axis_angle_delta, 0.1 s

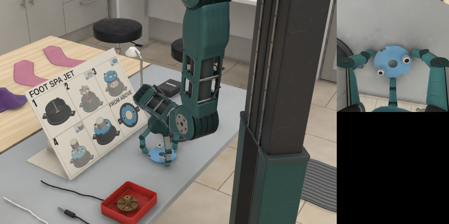R 129 -284 15, 0 0 -100, 80 60 0, 99, tips 0 -58 153, 50 29 153, -50 29 152. Base. Camera 307 983 899, -13 -86 -50, -99 14 2

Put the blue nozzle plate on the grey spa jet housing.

position: 0.0 0.1 -0.3; rotation: -0.19 0.58 0.79 0.1; gripper: 10.0; thumb: 0.0 0.0 0.0; index: 0.0 0.0 0.0; middle: -0.1 0.1 0.0
base: 0.0 0.0 0.0
